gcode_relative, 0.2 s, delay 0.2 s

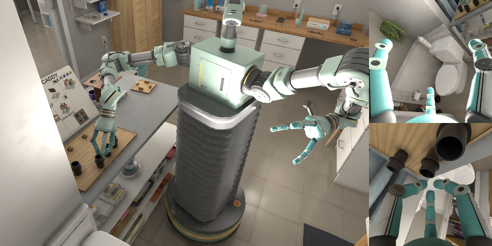R 573 -205 98, 53 30 -79, -48 88 0, 15, tips 0 -16 146, 14 7 147, -13 8 147. L 198 397 320, 85 -48 -21, -53 -80 -29, 142, tips 0 82 147, 71 -41 147, -71 -41 147. Base. Camera 939 545 897, -60 -50 -63, -66 75 5

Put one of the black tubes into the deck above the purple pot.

T1 G91 G1 X0.4 Y-0.3 Z0.3 A0.0 B0.0 C0.0 S15.4
